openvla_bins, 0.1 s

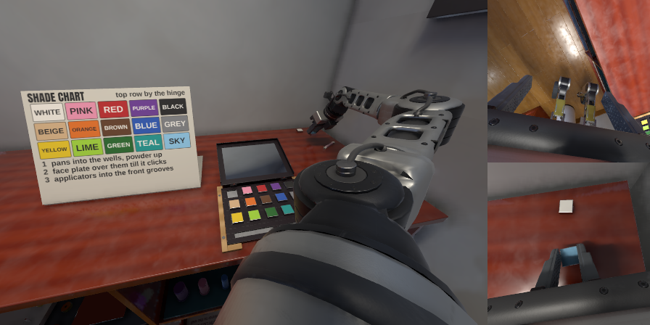R 317 -147 746, -18 36 92, 95 -18 26, 27. L -422 89 41, 0 82 57, 50 -49 72, 110. Base. Head -60 34. Camera 350, 0 -82 -57

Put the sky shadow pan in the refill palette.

124 135 117 128 110 114 0 128 128 128 128 128 128 255 128 128 128 128 128
